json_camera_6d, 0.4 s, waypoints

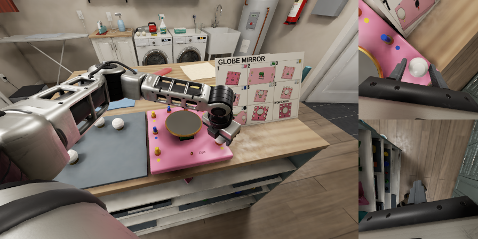R 462 292 181, 15 66 74, 53 58 -62, 0. L 154 66 502, 26 53 80, 66 51 -55, 57. Base. Head 28 43. Camera 1350, 0 -73 -68
{"right": {"position": [0.462, 0.292, 0.181], "rotation": [0.833, -0.486, 0.263, 0.532, 0.578, -0.618], "gripper": 0.000}, "left": {"position": [0.154, 0.066, 0.502], "rotation": [0.701, -0.677, 0.224, 0.665, 0.507, -0.549], "gripper": 0.057}, "base": [0.000, 0.000, 0.000], "head": [0.489, 0.749]}

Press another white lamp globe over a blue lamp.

{"right": {"position": [0.462, 0.293, 0.181], "rotation": [0.833, -0.486, 0.264, 0.532, 0.578, -0.618], "gripper": 0.000}, "left": {"position": [0.147, 0.045, 0.484], "rotation": [0.702, -0.676, 0.225, 0.664, 0.506, -0.550], "gripper": 0.057}, "base": [0.000, 0.000, 0.000], "head": [0.489, 0.749]}
